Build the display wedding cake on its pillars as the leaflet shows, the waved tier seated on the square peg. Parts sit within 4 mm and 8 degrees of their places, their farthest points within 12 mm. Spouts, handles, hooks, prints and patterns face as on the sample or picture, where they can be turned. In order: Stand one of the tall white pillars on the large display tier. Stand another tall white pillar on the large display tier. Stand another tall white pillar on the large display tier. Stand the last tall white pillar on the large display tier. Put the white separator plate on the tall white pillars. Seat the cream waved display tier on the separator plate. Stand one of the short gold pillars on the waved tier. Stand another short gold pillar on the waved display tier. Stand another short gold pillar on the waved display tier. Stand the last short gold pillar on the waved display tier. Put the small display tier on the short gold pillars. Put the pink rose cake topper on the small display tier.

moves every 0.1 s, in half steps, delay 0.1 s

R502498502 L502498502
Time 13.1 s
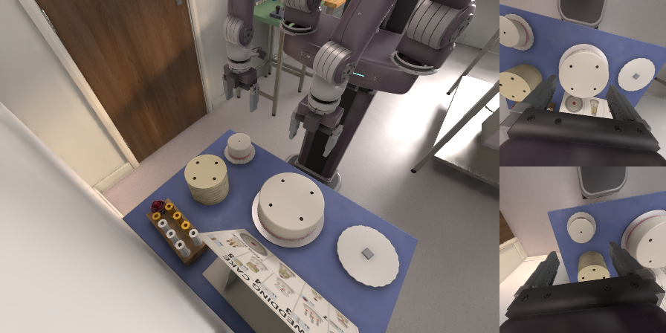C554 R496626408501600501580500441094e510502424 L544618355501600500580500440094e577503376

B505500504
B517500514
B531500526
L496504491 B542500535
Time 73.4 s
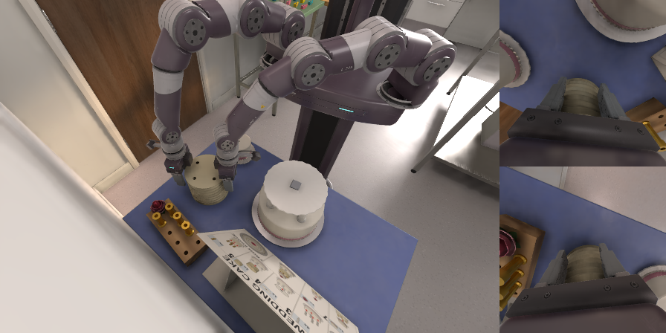C554 R444675366500600500514500599060e468554385 L487675361501600500486500401060e535569371

R510512500 L494512501
R514502499 L490502502
R514498499 L491498504
R514498499 L491498504
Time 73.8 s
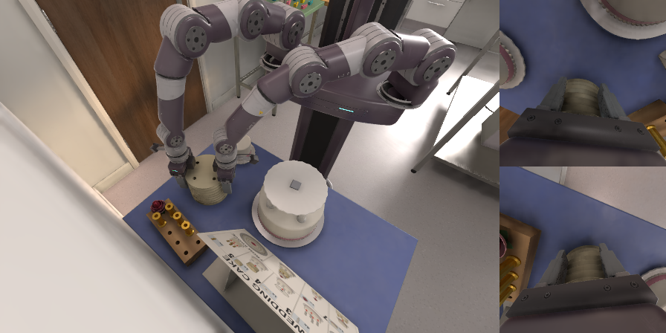C554 R446679365500600499513501599061e468557384 L485679361501600500486500401060e535574371

R514498499
hold
hold
R516480501 L490480502
R518460500 L494460501
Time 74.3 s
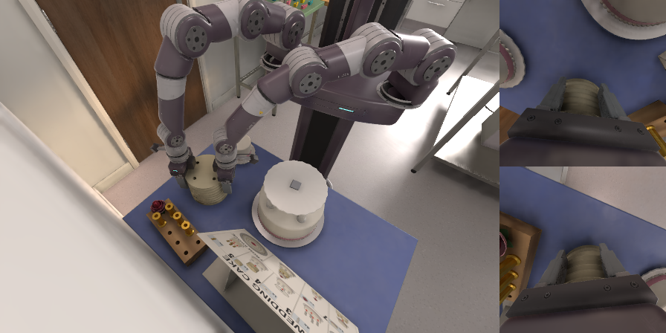C554 R446679365500600499513501599061e468557384 L485679361501600500487500401060e535574371

R532434496502504500500 L507434494500504500500
R548418494502508500500 L524416489500508500500
R564412491500510498500 L537410482500510500500
R571414488500512498500 L545410479500512498500
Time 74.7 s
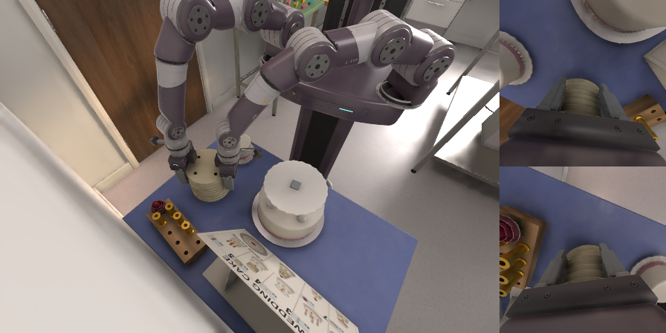C554 R449667364499600500515500599061e473546384 L489668359500600500485500401060e537560370

R573414487500512498500 L546410476500512498500
R571414488500512498500 L546410476500512498500
R573414487500512498500 L547410478500512498500
R575414487500512498500 L549410478500512498500
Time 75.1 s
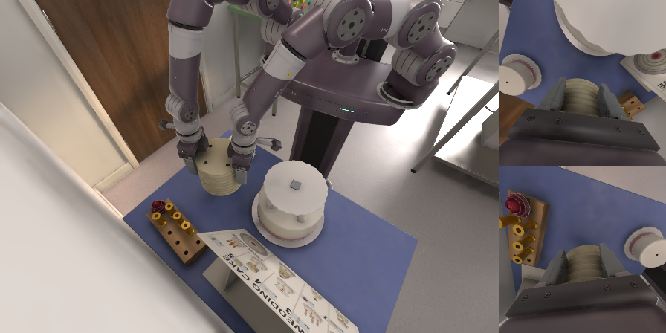C554 R462649362499600500522500597061e484529385 L500650354499600500477500403060e545540367

R578420484500514498500 L552416475500512498500
R582428483500514498500 L556424472500514498500
R592444479500516498500 L565442468500516498500
R601464477500518500500 L573460467500516500500
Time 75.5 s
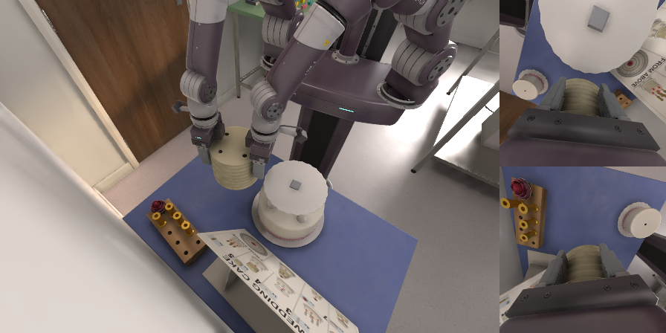C554 R476633359499600500531500595061e498516389 L514633347500600500469500405060e558524365

R605480474498518500500 L578476464500516500500
R607488472498518498500 L578484462500518498500
R609492474498518498500 L578488464500518498500
R609492474498518498500 L580490463500518500500
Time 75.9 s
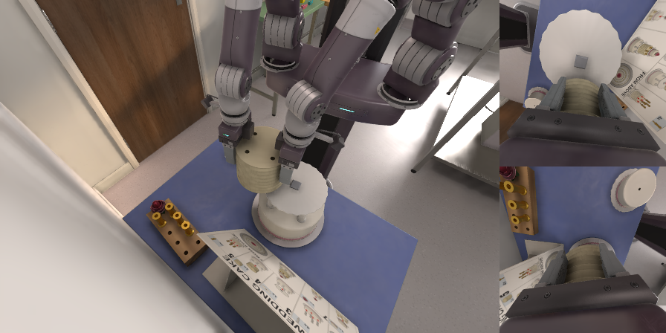C554 R494628355499600501540500591061e510511388 L530629339500600500459500409061e569517361

R601492473498516498500 L573490469500516500500
R589494476498514498500 L564490473500514498500
R567494480498512498500 L543492481498510498500
R546494485498508500500 L525494491500506500500
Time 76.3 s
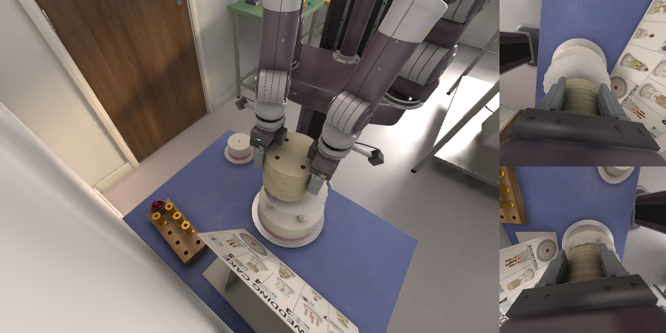C554 R516627350500600501552499585061e521511386 L549628330500600500447500415061e579513357

R524494489 L508494498500504500500
hold
hold
hold
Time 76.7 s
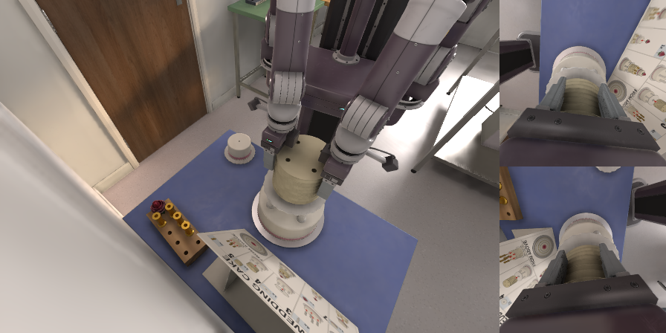C554 R521627349500600501555499583061e524511386 L554627327500600500444500417061e581513356

R507502493 L493502507
R507510493 L493510507
R505512493 L491512508
R505510493 L491510508
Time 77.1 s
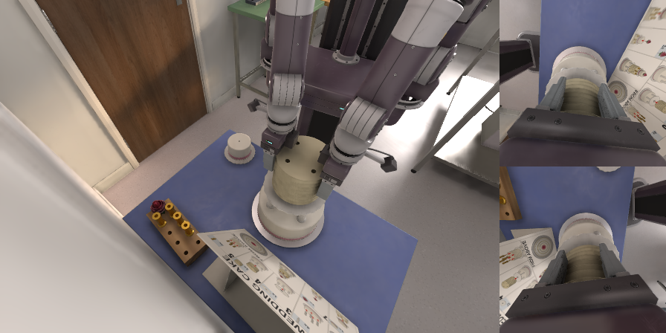C554 R521628349500600501555499583061e524512385 L554628328500600500444500417061e580514355

R507508493 L493508507498500500500
R507506493498500500500 L493506507
hold
L493498506500500500500
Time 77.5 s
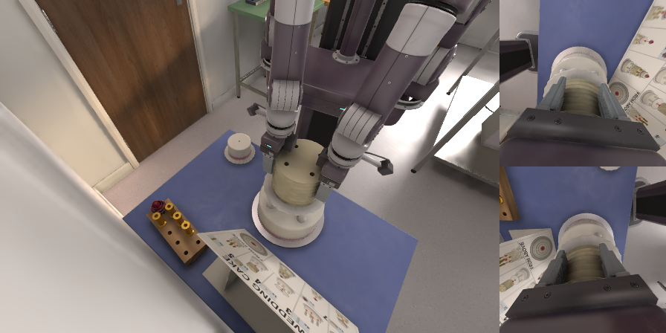C554 R521632349500600501555499584061e524513383 L554632328500600500445500417061e579515354

R507496493
hold
hold
R501496496 L498496502
R496496501 L506496499
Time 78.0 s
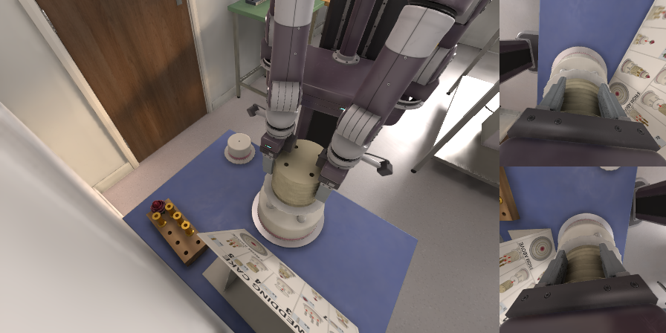C554 R521632349500600501555499584061e524513382 L554632328501600500445501417061e579515354

R489496506 L513496495
R484494513 L517494492
R488474511 L513476495
R495450505 L508452498
